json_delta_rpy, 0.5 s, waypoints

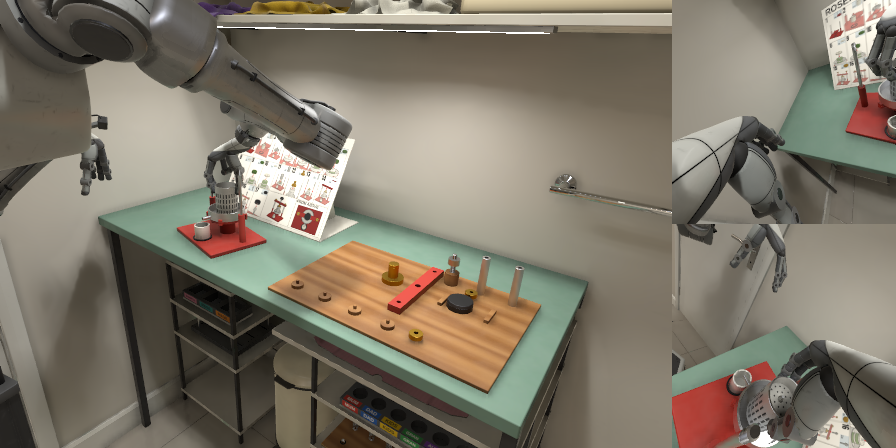R 591 29 989, -1 0 -100, -9 100 0, 51, tips 13 16 134, 26 82 136, 7 84 135, -11 47 60. L 370 237 1032, 0 0 -100, -82 -57 0, 104, tips 9 10 133, 25 -112 135, 6 -113 135, -11 -113 131. Base. Camera -316 -718 1370, 84 38 -38, 43 -90 3

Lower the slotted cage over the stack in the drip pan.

{"right": {"position": {"x": -0.3, "y": -0.1, "z": -1.6}, "rotation": {"roll": 0.0, "pitch": -0.3, "yaw": -0.1}, "grip": 0.54, "thumb": {"thumb_x": -0.4, "thumb_y": -3.4, "thumb_z": 0.0}, "index": {"index_x": 0.2, "index_y": 2.3, "index_z": 0.1}, "middle": {"middle_x": 0.0, "middle_y": 2.5, "middle_z": 0.2}, "ring": {"ring_x": 0.0, "ring_y": 0.1, "ring_z": 0.0}}, "left": {"position": {"x": 0.2, "y": 0.1, "z": -0.2}, "rotation": {"roll": 0.1, "pitch": 0.0, "yaw": 0.0}}, "base": {"forward": 0.0, "left": 0.6, "turn_left": 0.0}}
